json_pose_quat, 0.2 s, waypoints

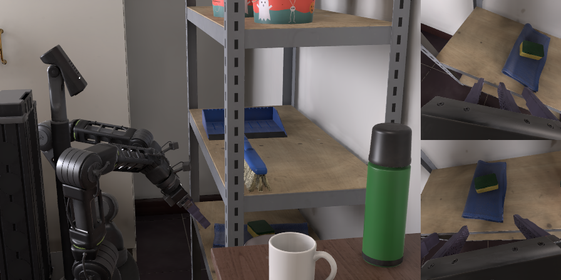R 381 34 579, 61 10 -79, 17 -99 0, 110. L 351 182 590, 56 9 -82, 17 -99 1, 36. Camera 186 -1689 1334, 13 95 -28, 99 -14 -1
{"right": {"position": [0.381, 0.034, 0.579], "rotation": [0.028, -0.942, -0.081, -0.324], "gripper": 0.110}, "left": {"position": [0.351, 0.182, 0.590], "rotation": [0.022, -0.952, -0.081, -0.295], "gripper": 0.036}}

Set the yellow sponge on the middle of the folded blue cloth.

{"done": true}
